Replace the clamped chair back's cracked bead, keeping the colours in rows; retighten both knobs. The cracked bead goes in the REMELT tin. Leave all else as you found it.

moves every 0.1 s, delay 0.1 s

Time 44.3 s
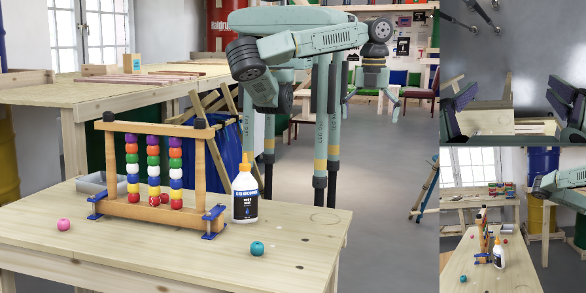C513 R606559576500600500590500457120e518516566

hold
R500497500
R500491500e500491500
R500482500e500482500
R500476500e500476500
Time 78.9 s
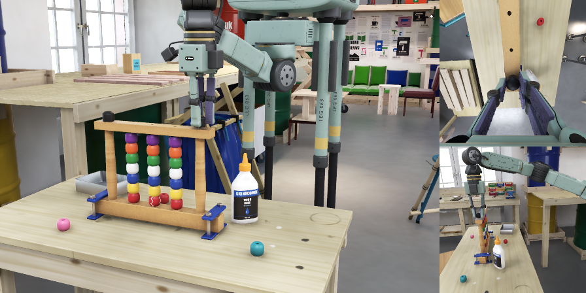C513 R490542493500600500521500598024e490499581

R499498499500439500500
R499498499500442500500
R499498499500463500500
R499498498499485500500
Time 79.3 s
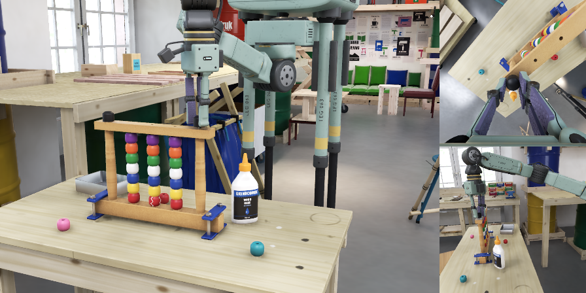C513 R490542493500600501449500586024e489500581

R499498498499497500500
hold
hold
R499498498499476500500
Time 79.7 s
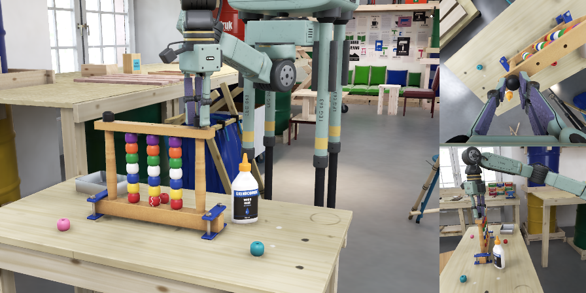C513 R490542493501600501447500585024e489501581

R499498498499451500500
R499498498499440500500
R499498498499439500500
R499498498499438500500
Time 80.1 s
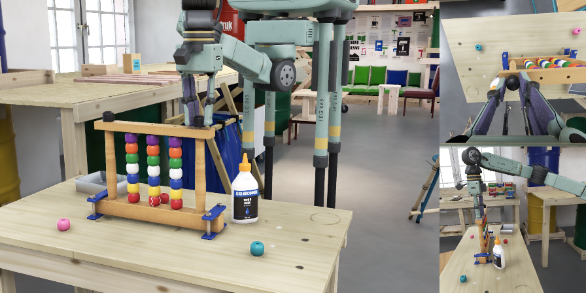C513 R490542494500600501403500524024e489502581

R500498497499441500500
R500498497499462500500
hold
R500498497498497499500
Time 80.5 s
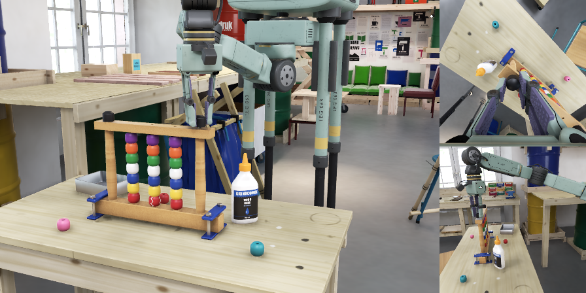C513 R490542494500600501405500468024e489503580

hold
hold
R500498497499476500500
R500498497499451500500
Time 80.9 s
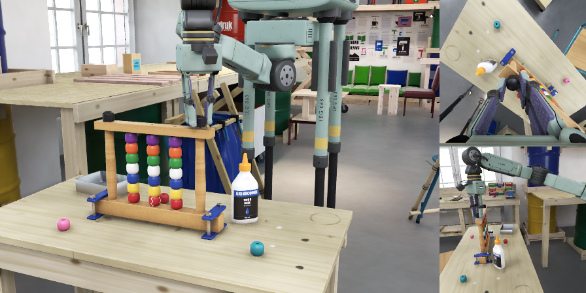C513 R490542494500600501410500457024e489503580

R500498497499439500500
R501498497499439500500
R501497497499438499500
R501497498499441499500
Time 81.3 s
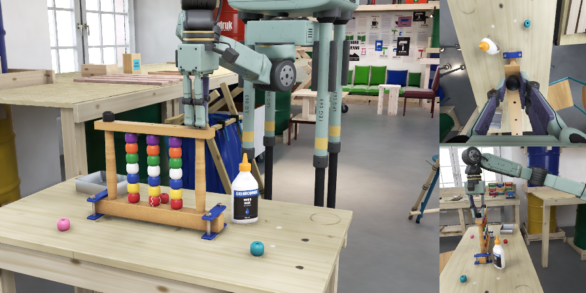C513 R489542493500600501477501403024e488504580

R501498498499463500500
R501498498499486500500
hold
hold
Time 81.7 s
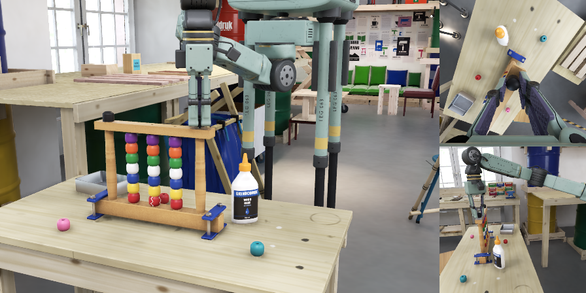C513 R489542493500600501509501400024e488505580

R501494498499500500500
R502490500499501500500
R506485511499509500500
R510484525499520500500
R510495542500530499500
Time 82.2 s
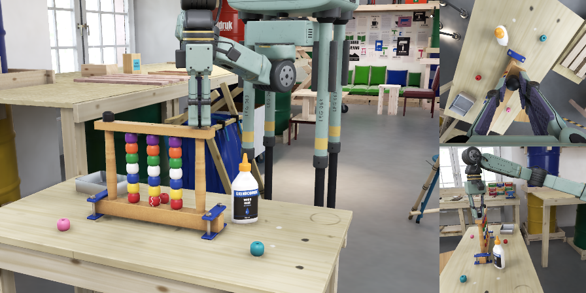C513 R490542494499600498501498400024e485504584

R507510558503537498500
R502492504501495500500 B500500500
R502492505502496500500
hold
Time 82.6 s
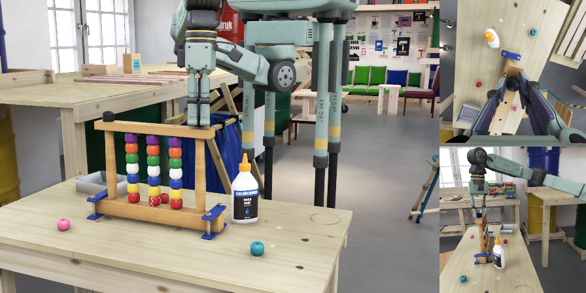C513 R490542494498600492491492401024e483504586

hold
hold
R502493505
hold
R501494503
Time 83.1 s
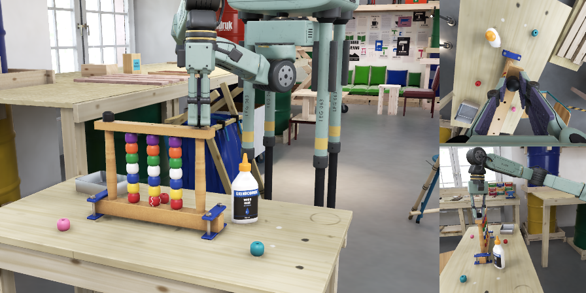C513 R490542494498600493491493401024e483504585

hold
R501494502501501500510
hold
hold
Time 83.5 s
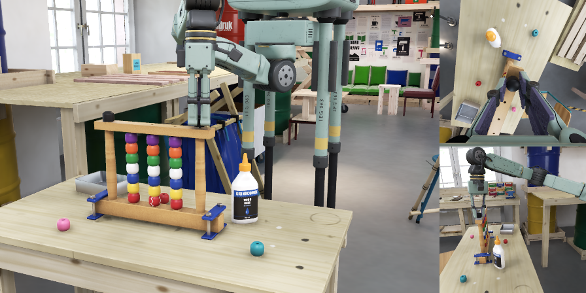C513 R490541494498600494491494401026e484504584

hold
hold
R500501499502516499500
R499501498505537497466
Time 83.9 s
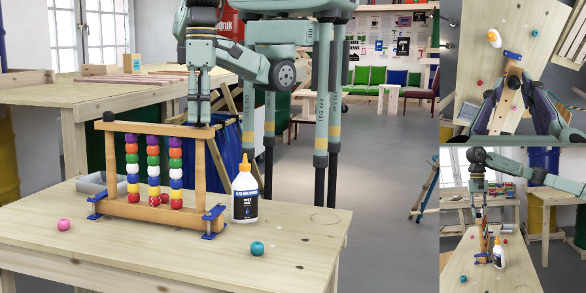C513 R490540494498600494489494401034e485503584

R499501498506536497500
R500500499503518499500
hold
hold
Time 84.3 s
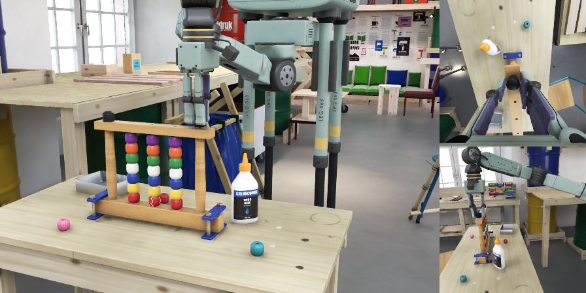C513 R490541493500600501453501412025e488503580

R500499501
hold
hold
R500499501500499500500
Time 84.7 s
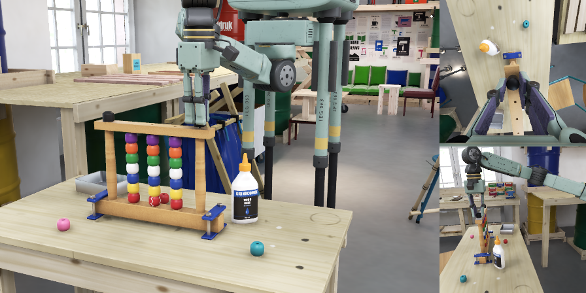C513 R490541493500600500453500412024e488503580

R500499501500485500500
R500499501500464500500
R500499501500451500500
R500499501500447500500
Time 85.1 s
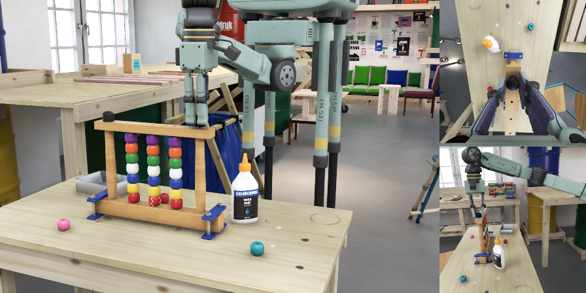C513 R490541493500600500483500402024e488504580

R500499501500446500500
R500498501500447500500
R500498501500446499500
R500497500500447499500
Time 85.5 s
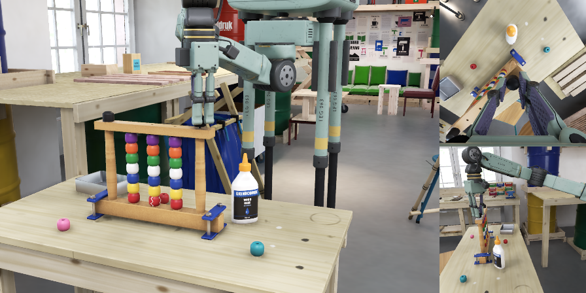C513 R490541493500600500564500423024e488505580

R501497500500448500500
R501496500500447500500
R501496500500461500500
R501496501500482500500
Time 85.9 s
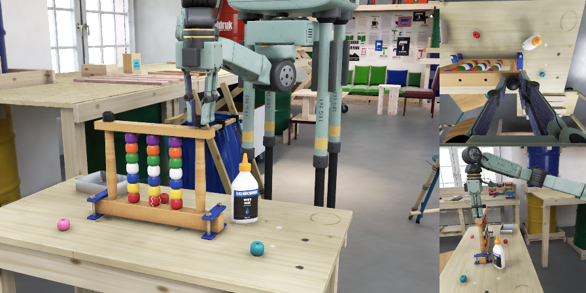C513 R490541493500600501597500476024e488506580

hold
hold
R501496500500500500510
hold
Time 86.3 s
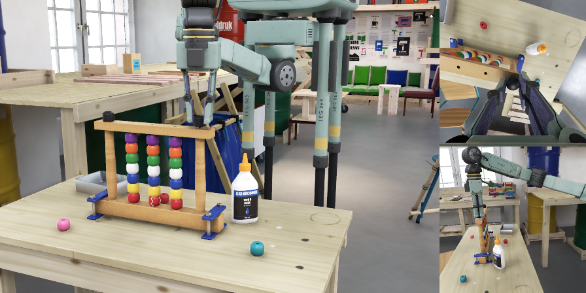C513 R490541493500600501599500484025e488506580

hold
hold
hold
hold
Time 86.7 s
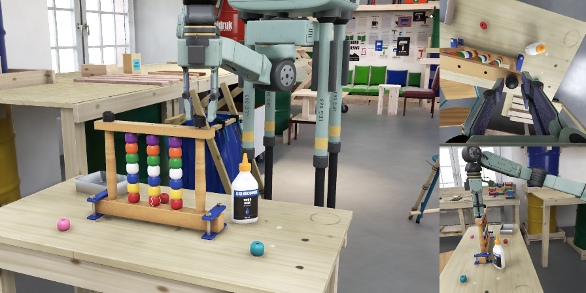C513 R490540493500600500599500484034e488505579

hold
hold
R500500500500504500500
R500500500500525500500
R499501500500548500500
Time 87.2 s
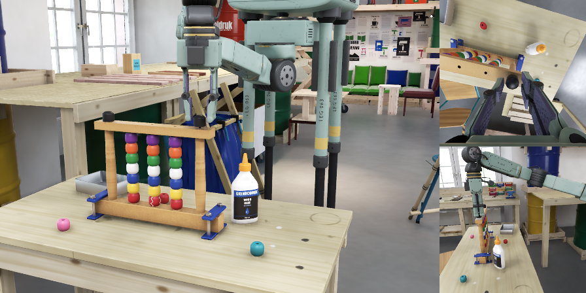C513 R490540493500600500598500479034e488505579

R499501500500560500500
R499501500500562500500
R500501500500562500500
R500501500500562500500
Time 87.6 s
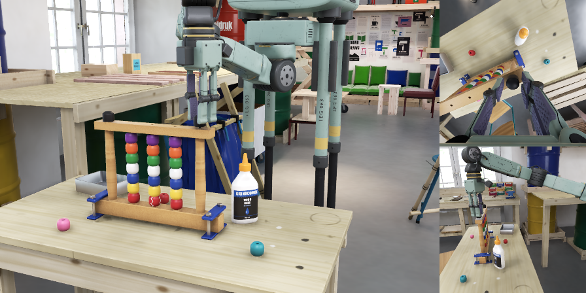C513 R490540493500600501549501413034e488504580

R500501500500562501500
R500501500500562501500
R500501500500561500500
R500501500499562500500
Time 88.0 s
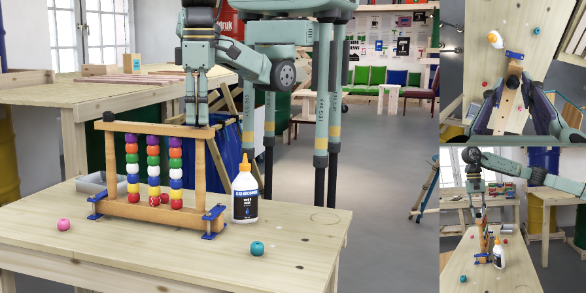C513 R490541493500600501463501407034e489503580

R500501500500562500500
R500501500500563500500
R500501500500562500500
R500501500500561501500
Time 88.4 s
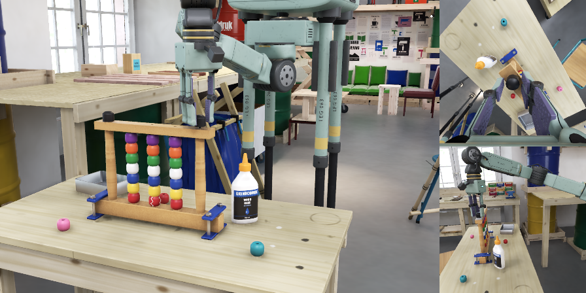C513 R489541493500600501404500470034e488502581

R500501500500563501500
R500502500500563500500
R500502500500562500500
R500501500500558500466
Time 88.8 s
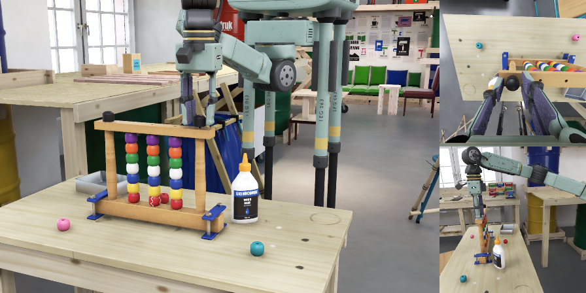C513 R490542493500600501417500555034e489501581

R500500500500538500500
R500500500500515500500
hold
hold
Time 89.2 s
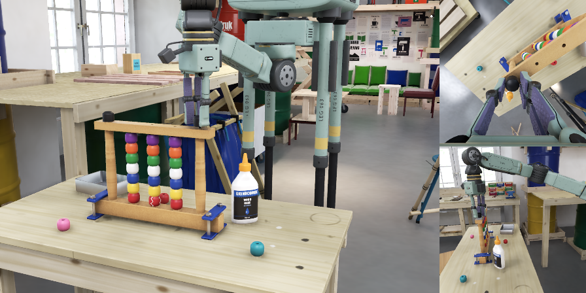C513 R490542493500600501450500586025e489500581

hold
hold
hold
R499500501500496501500
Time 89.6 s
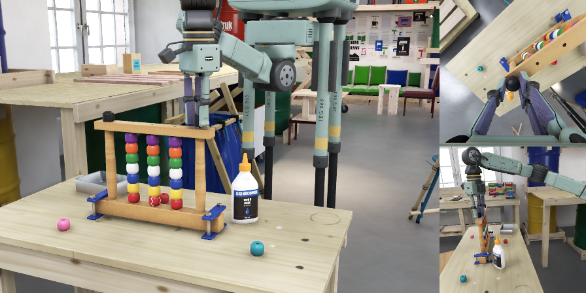C513 R490542493500600501449500586024e489500581

R499500501500475500500
R499500501500452500500
R499499501500440500500
R500498500500437500500
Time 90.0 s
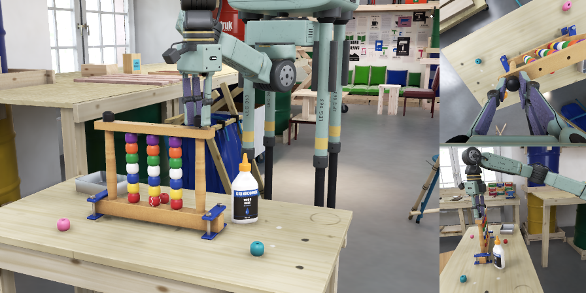C513 R490542493500600500417500555024e488501581

R499497500500439500500
R499497500500443500500
R500498500500463500500
R501500500500485500500
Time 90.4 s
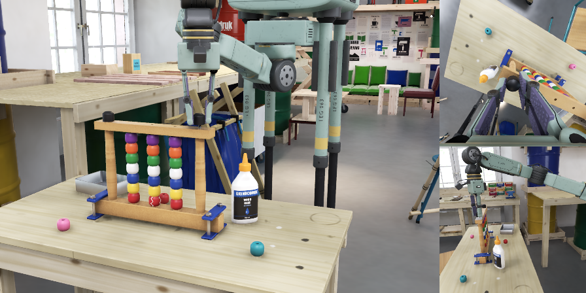C513 R489541493500600500403500476024e488502581

hold
hold
R500496500
R500490500
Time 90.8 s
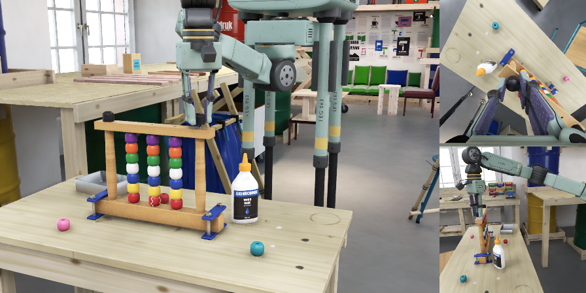C513 R489541493500600500404500471024e488502581

R501479503500502500500
R502475508500504500500
R504493521500506500500
R506518535501507500500
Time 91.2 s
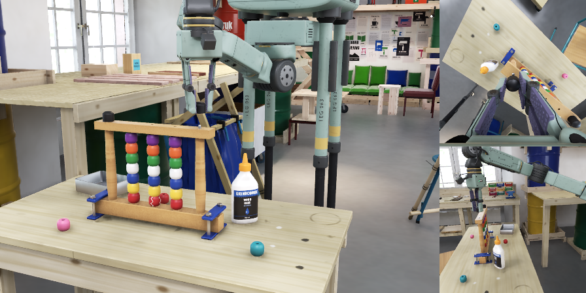C513 R490533496500600500403500474024e487498584

R508534544501508500500
R509537546500508499500
R509537545500508499500
R508540545501509499500
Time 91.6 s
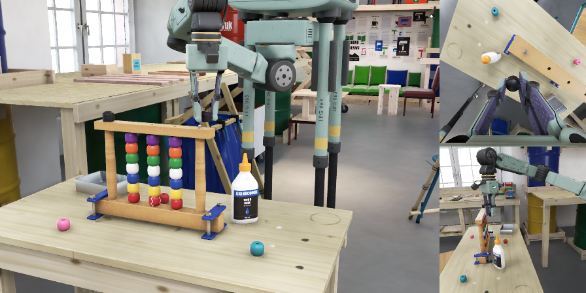C513 R494546513499600500401499485024e472502602

R504544537501509499500
R499549527501509499500
R493555514501509499500
R487556503500509499500
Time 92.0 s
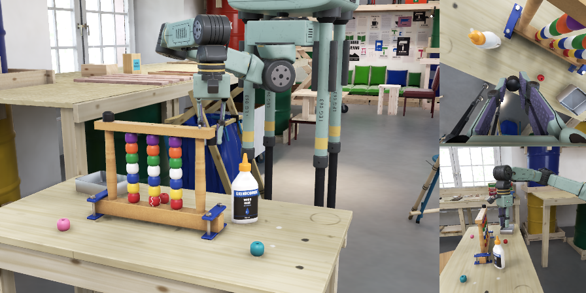C513 R495565527499600500400499498024e465509612

R484556496500508500500
R484555493500508500500
R490551494499506500500
R495546497499505501500
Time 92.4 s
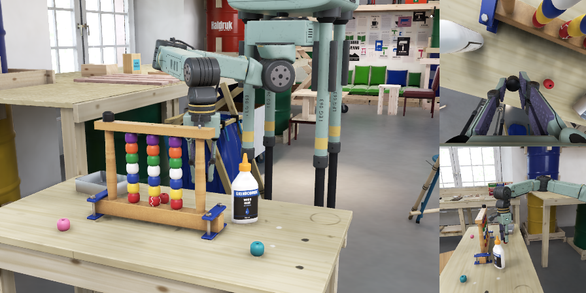C513 R488588525501600501400500510024e463520611

R499532500
R500520501
R500509500
hold
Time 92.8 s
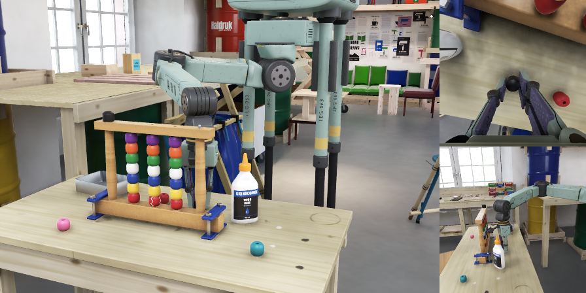C513 R488600525500600500401500513024e462524610

R500503500
hold
R500503500500500500517
hold
hold
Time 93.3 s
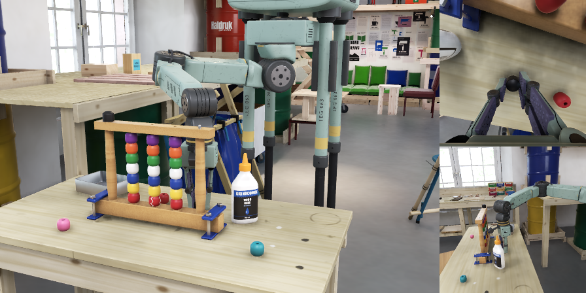C513 R488601525500600500401500513026e462525610

hold
hold
hold
hold
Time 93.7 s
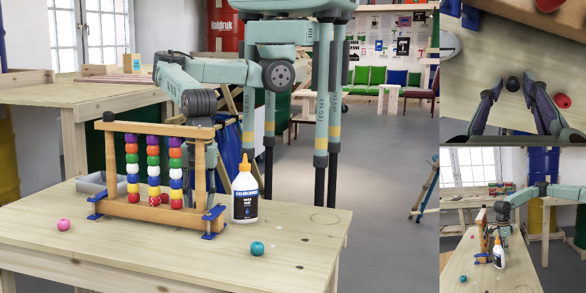C513 R488601525500600500401500513041e462525610

hold
R499489501501502500500
R496475504501508500500e499491505
R489458510500522500500e497481514
R483450516499535500500
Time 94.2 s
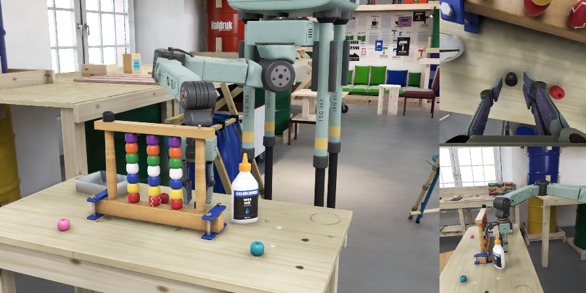C513 R486591527500600501404499528041e462520613

R478447520500543500500
R475445520500548500500
R473445516500551500500
R471447511501551500500
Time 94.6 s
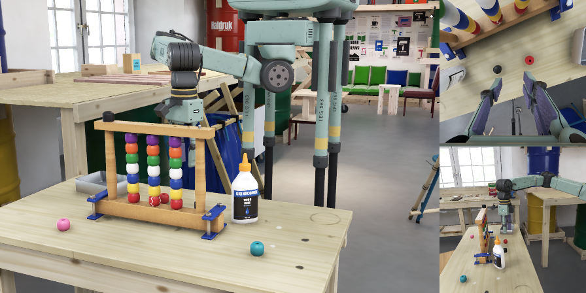C513 R476569535499600500441500581041e462506624

R468448502501552500500e507477504
R466449493500552500500e507486493
R465454485500551500500e510487482
R463455478500551500500e516482472
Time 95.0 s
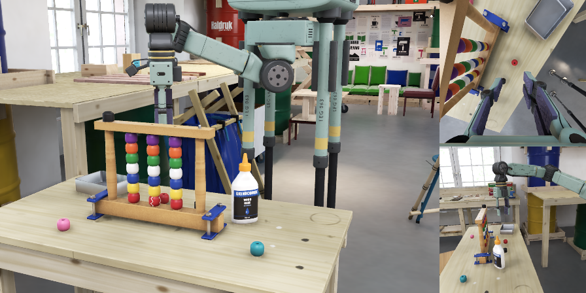C513 R462547533500600500513500599041e465498623

R463457473500550501500
R464460472500547501500
R471468477500538501500
R478477482500528501500
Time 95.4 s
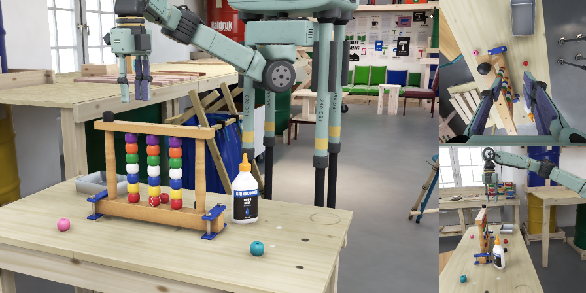C513 R448531523501600500570499571041e474493606

R481481485500524502500
R482483486500522501500
R486491488500522501500
R490503491501523501500
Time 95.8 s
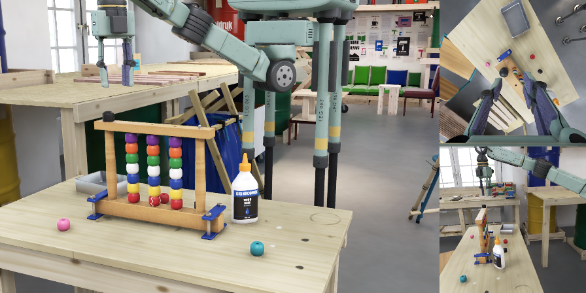C513 R441524518501600500590499544041e484494590

R491510493501524501500
R492512494500524501500
R493513494500522501500
R495517497500519501500
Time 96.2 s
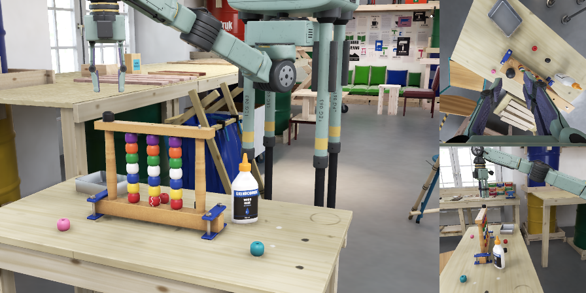C513 R437528516500600500599500511041e489499582

R499521498500516501500
R499515501500510500500
R501506500
R502501499500500500500
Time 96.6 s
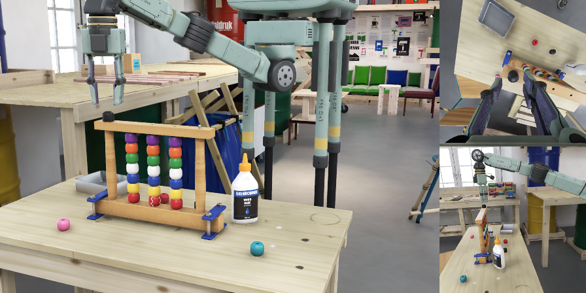C513 R437534515500600501600500495041e483499588

R500500500
hold
hold
R500510500500505500500
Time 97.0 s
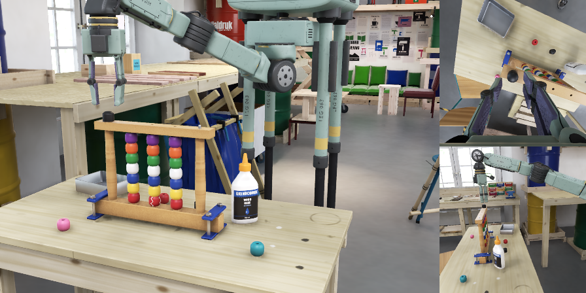C513 R437534515500600501600500495041e483499588

R500519501500509500500
R499523502500509500500
R499519501500506500500
R500511500
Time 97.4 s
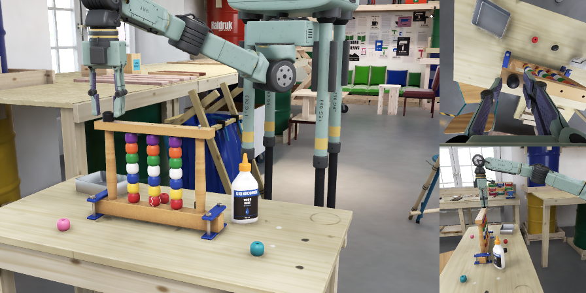C513 R437543515500600501599501484041e478501593

hold
hold
R500500500500500500460
hold
hold
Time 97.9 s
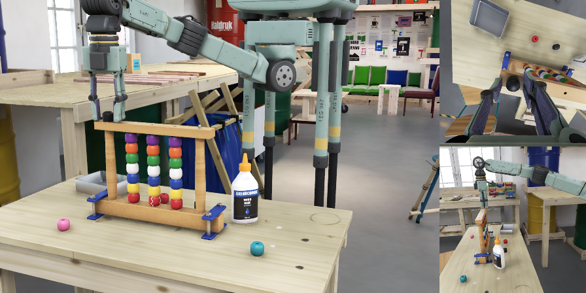C513 R437543515500600501599501484038e478502593

hold
hold
hold
hold
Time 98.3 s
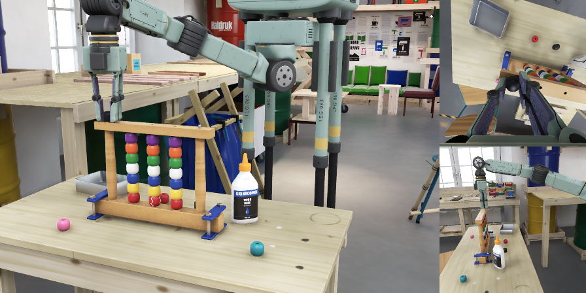C513 R437543515500600501599501484024e478502593

hold
hold
hold
R500500500500475500500
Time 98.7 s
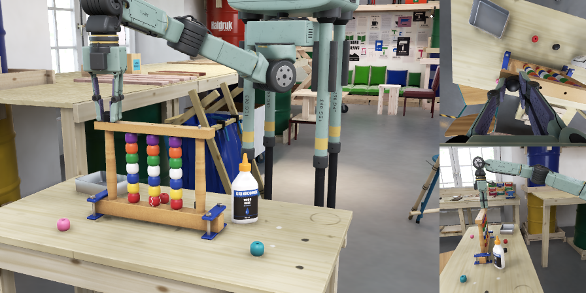C513 R437543515500600501599501484024e478502593

R500499500500450499500
R500499500500438499500
R500499500500438499500
R500499501500438499500
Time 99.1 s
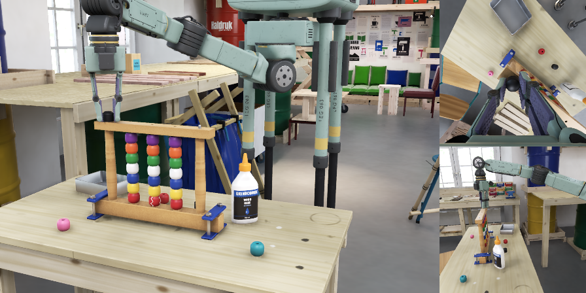C513 R437543515499600501587500549024e477502594

R500499501500438499500
R500499501501437499500
R500499501501439499500
R500499501501438499500
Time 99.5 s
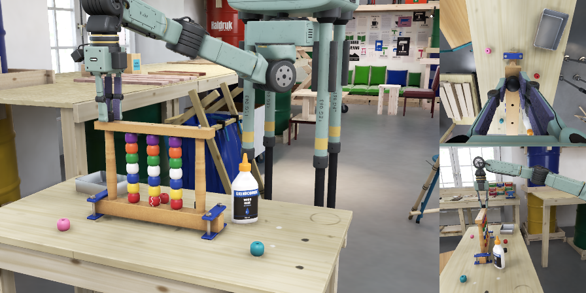C513 R437543515500600500517500599024e476503594

R500499501501437500500
R500499501501438500500
R499499501501438500500
R499499500501437500500
